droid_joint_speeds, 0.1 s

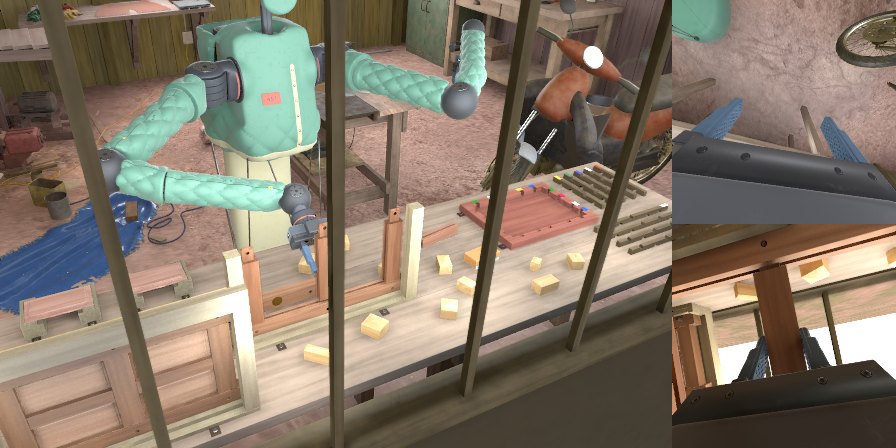R joints 81 53 -95 114 18 -66 87, 869 -243 164, 87 -7 -49, 8 100 0, 43. L joints 87 15 79 124 86 102 41, 247 768 282, 0 0 -100, 0 100 0, 110. Torso joints 661. Base. Camera 1906 -812 1038, -73 43 -54, 51 86 0

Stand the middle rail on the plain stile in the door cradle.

[0.01, -0.01, -0.08, -0.01, -0.05, 0.02, 0.07, 0.70, 0.00, 0.00, 0.01, 0.00, 0.01, 0.00, 0.00, 0.00, 0.005, 0.000, 0.000, 0.00]
